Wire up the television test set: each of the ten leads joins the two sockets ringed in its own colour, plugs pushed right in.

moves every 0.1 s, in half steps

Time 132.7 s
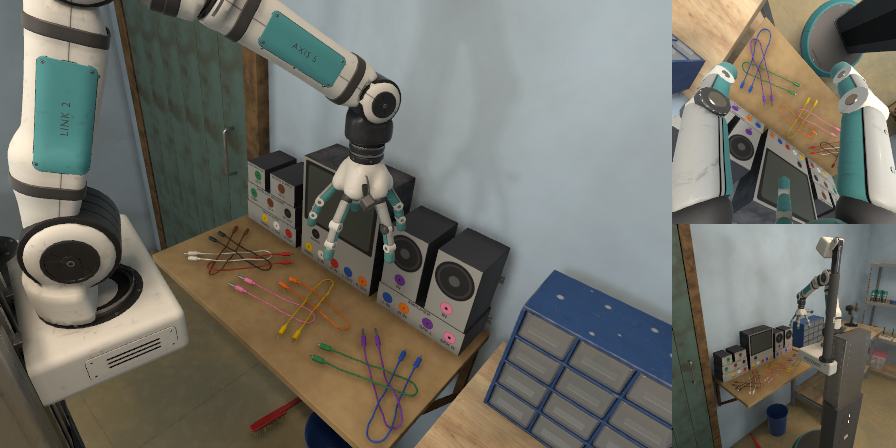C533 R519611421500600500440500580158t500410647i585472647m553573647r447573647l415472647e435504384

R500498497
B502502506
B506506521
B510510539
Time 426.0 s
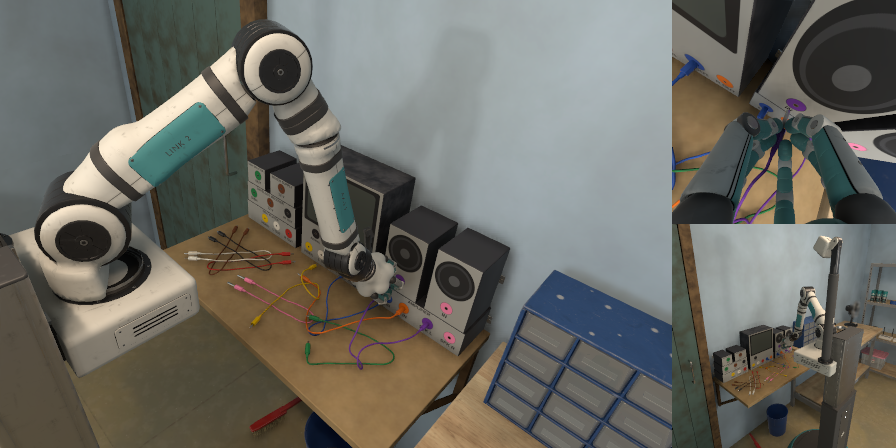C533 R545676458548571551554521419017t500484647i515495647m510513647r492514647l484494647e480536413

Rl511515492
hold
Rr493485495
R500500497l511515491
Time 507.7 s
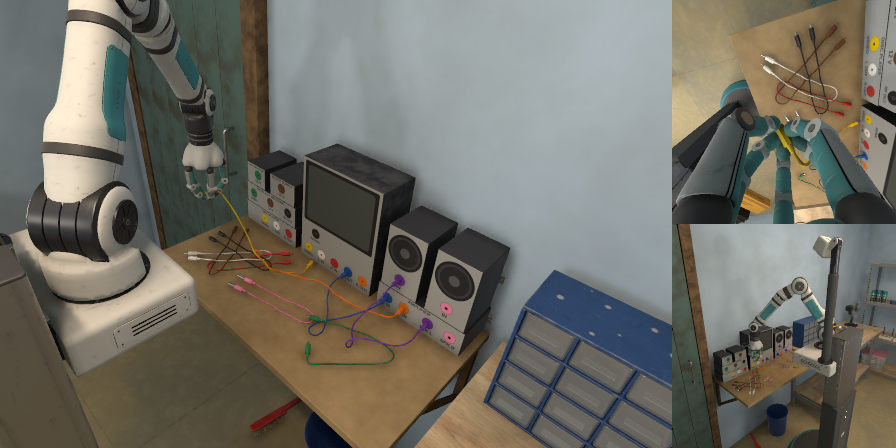C533 R423648509500600500593500464017t500479646i512498646m510511645r491510644l489497645e418515434

R493494504
R491494505i469501478r519486485l529501478
R490496504
R491496503
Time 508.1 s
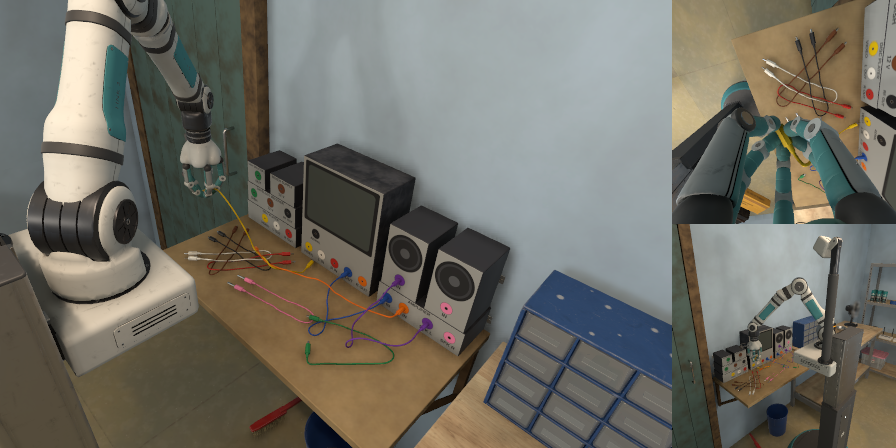C533 R421647511500600500593500463017t500479646i512497646m510511645r491510644l489497645e418516435

R491494503
R493494504
R493496504
R493496504
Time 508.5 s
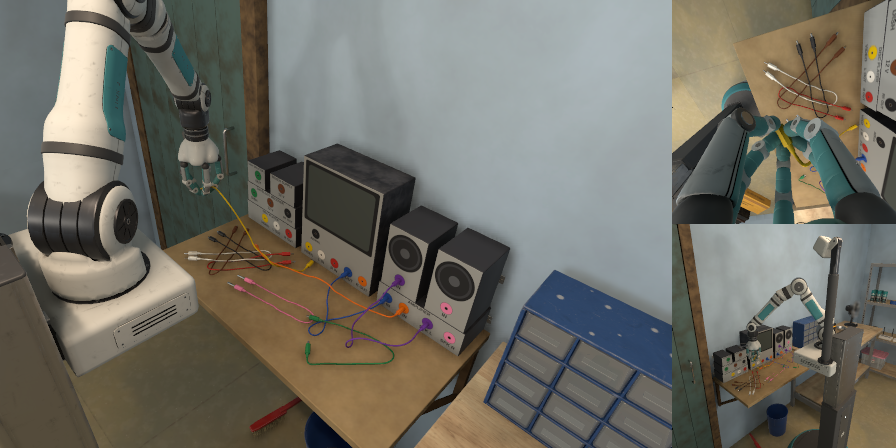C533 R420646512500600500593500463017t500479646i512497646m510511645r491510644l489497645e417516435

R491494503t501520489m480484484l529500478
R491494503
R491494505
R491494505
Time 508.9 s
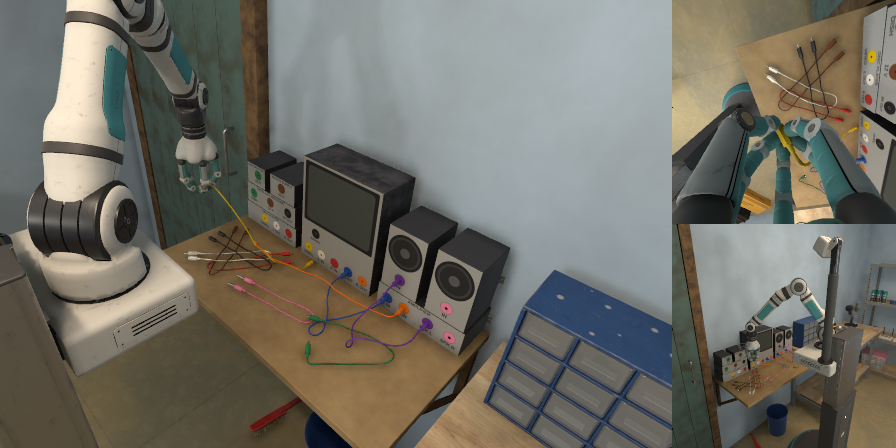C533 R418646514500600500593500463017t500479646i512497646m510511645r491510644l489497645e416517436

R493494504
R493494504
R491496503
R491496503
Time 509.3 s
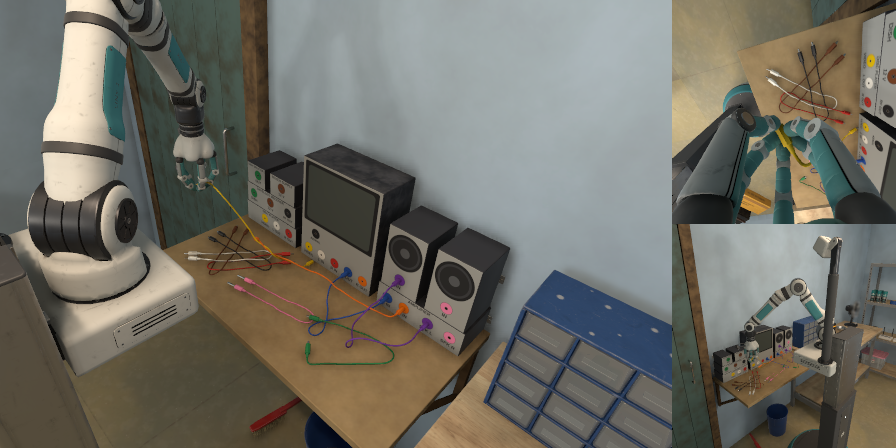C533 R416645515500600500593500463017t500479646i512497646m510511645r491510644l489497645e415517436

R493494504t501520488r519487486l530500478
R493494504
R490496504
R490496504t501520488i469500478
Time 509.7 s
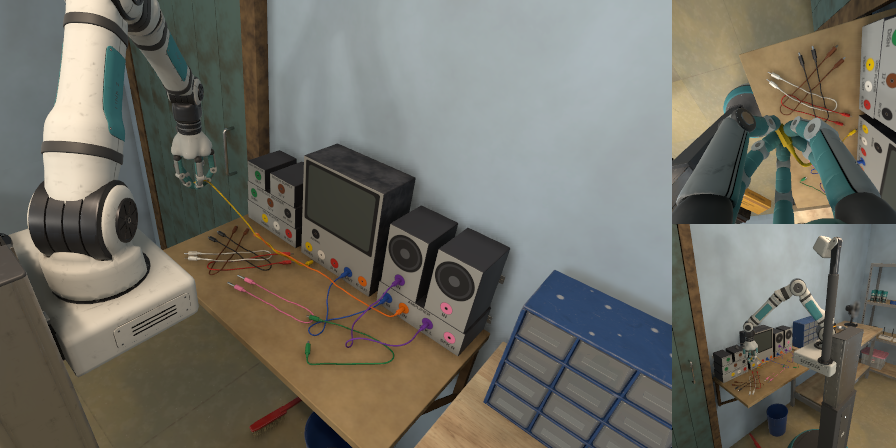C533 R414645517500600500593500463017t500479646i512497646m510511645r491510645l489497646e415517437

R491494503
R493494504
R493494504
R493494504
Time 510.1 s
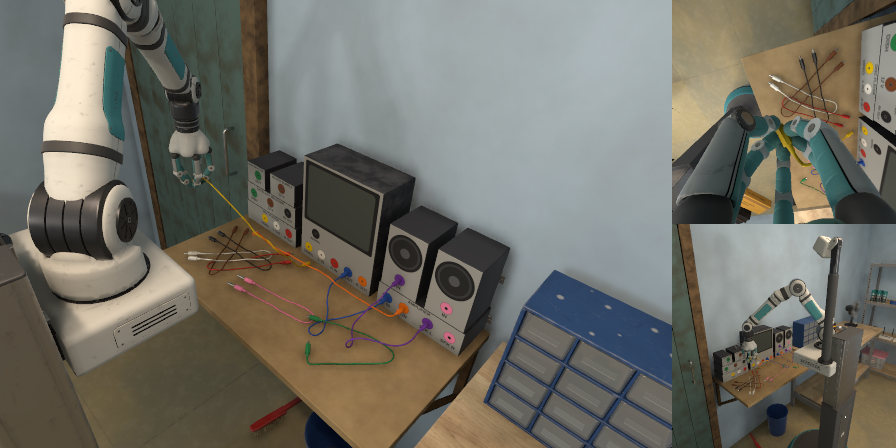C533 R412644518500600500593500463017t500479646i511497646m510511645r491510645l489497646e414518438

R491494505
R490494504
R491494503
R493494504
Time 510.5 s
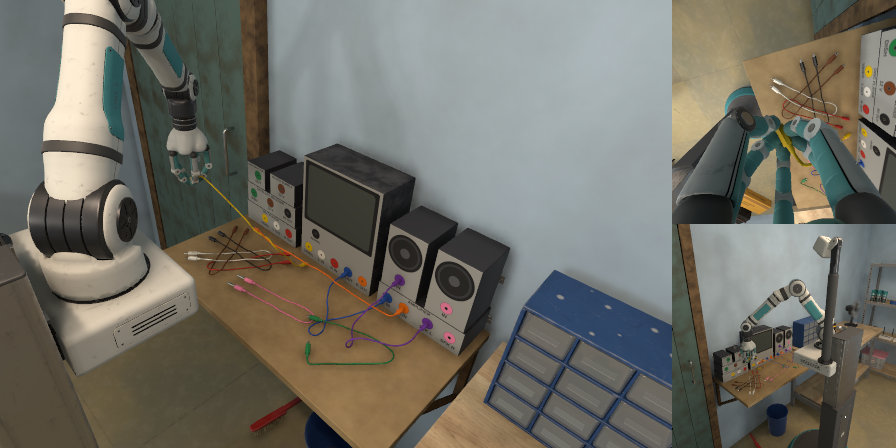C533 R410643520500600500593500463017t500479646i511497646m510511645r491510645l489497646e413518438

R493496504
R490496504
R490494504
R493494504
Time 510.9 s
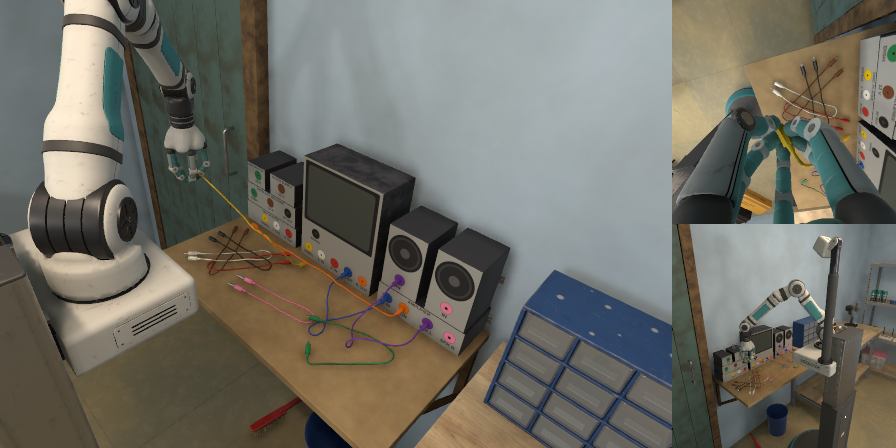C533 R408642522500600500593500463017t500479646i511497646m510511645r491510645l489497646e413519439

R493496504t501521487i468500477m480485484r519488486l530499477
R491496503
R491494503
R493494504
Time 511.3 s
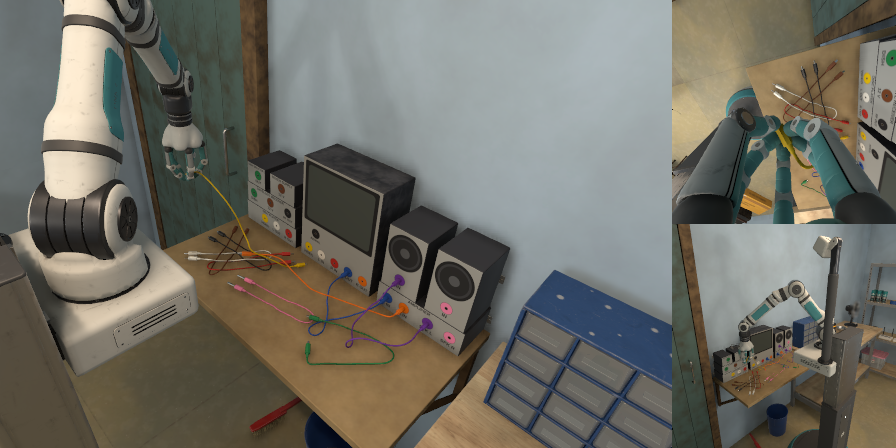C533 R407642523500600500593500464017t500479646i511497646m510511645r491510645l489497645e412519440

R493494504
R491494503
R491494503
R493494504
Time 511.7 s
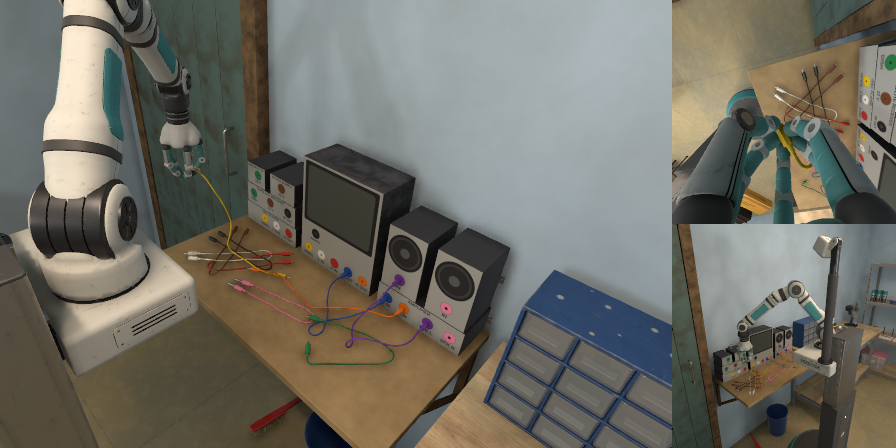C533 R405641525500600500593500463017t500479646i511497646m510511645r491510644l489497645e411520441

R493496504
R493496504
R491496503
Rt501521487i468499477r519489487
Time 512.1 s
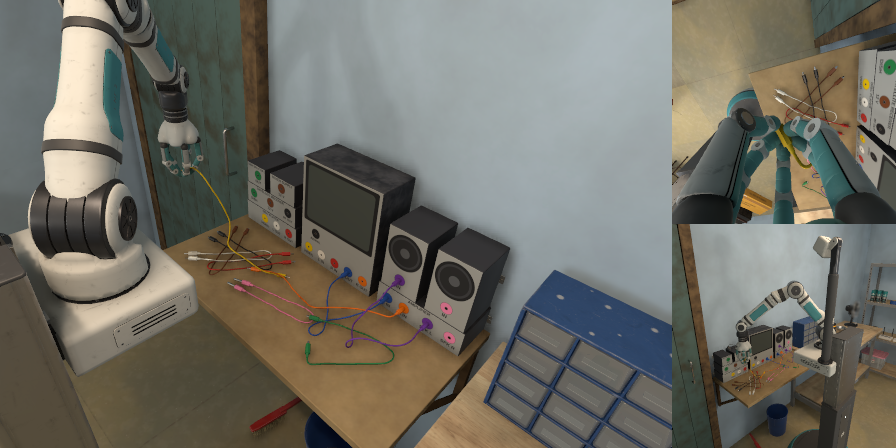C533 R403641526500600500593500464017t500479646i511497646m510511645r491510644l489497645e410521441

hold
hold
hold
R501492499
R500484500
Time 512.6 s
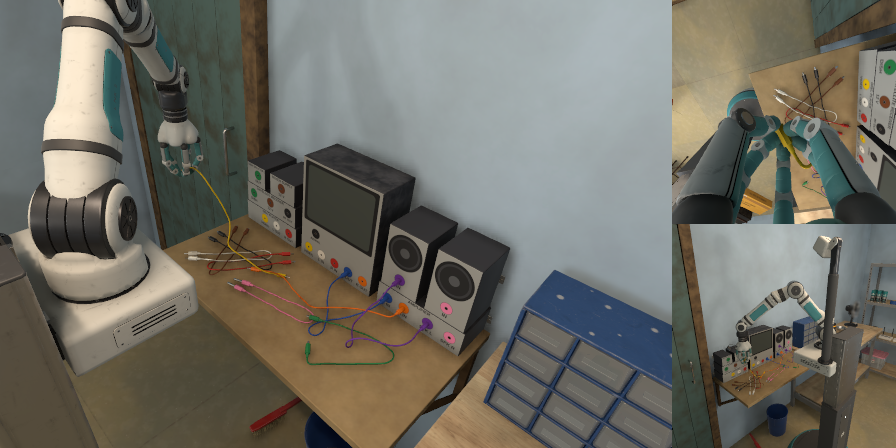C533 R403640526500600500593500463017t500479646i511497646m510511645r491511645l489497645e410521441

R499466501
R500448503
R501432504501498499500
R504424507
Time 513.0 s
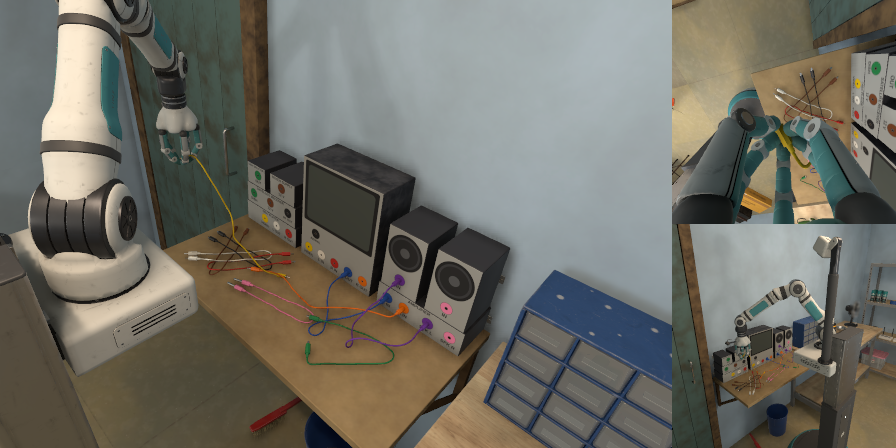C533 R403630528500600501593500464017t500479646i511497646m510511645r491511645l489497645e411518438

R508422506503500500500
R514422503504502501500
R520424500504502501500
R523424498506500500500
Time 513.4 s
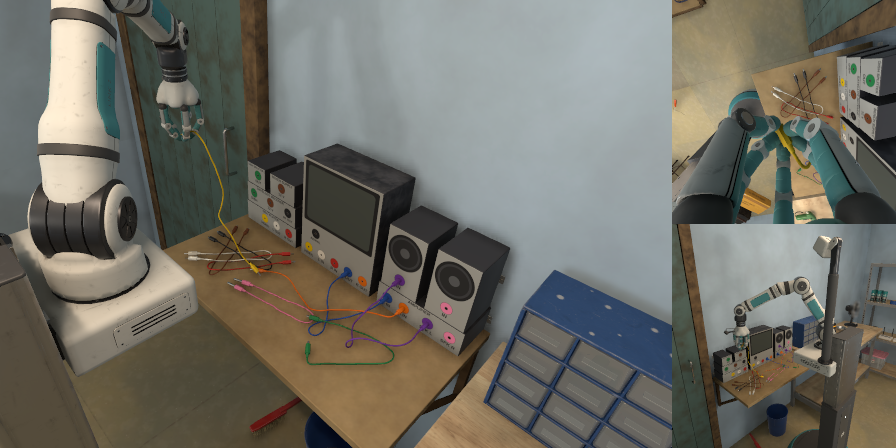C533 R406613529499600503593502463017t500479646i511497646m510511645r491511645l489497645e412514432

R527426496506500500500
R531428492506500500500
R536430488507500499500
R537430484507500499500
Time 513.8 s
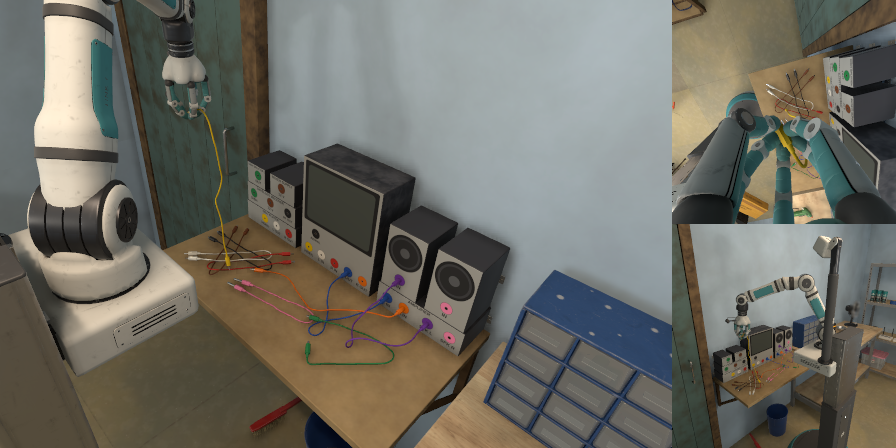C533 R413598529500600508593503464017t500479646i511497646m510511645r491511645l489497645e414510424

R540434481507500499500
R540436478507500499500
R543440475509500497500t501521487m480486484r519490488l531498477
R546442470509500497500
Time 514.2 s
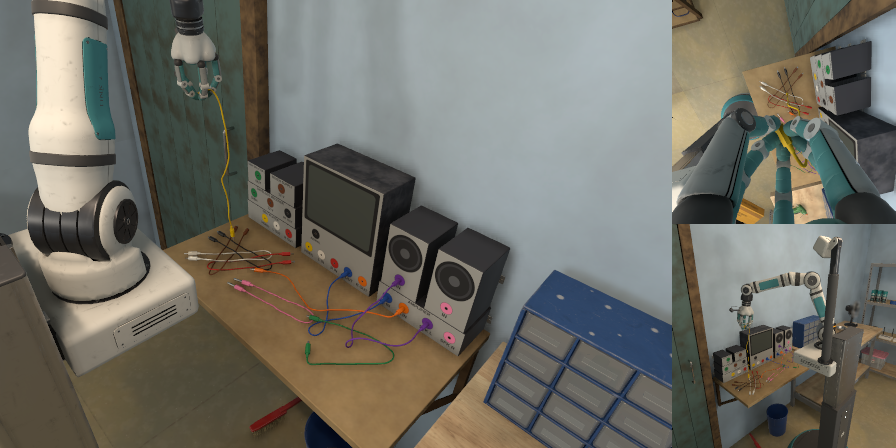C533 R422584525500599514593505464017t500479646i511497646m510511645r491511645l489497645e416506415

R550448466506500497500
R552454461504500496500
R552462459504500496500
R552470456504500496500
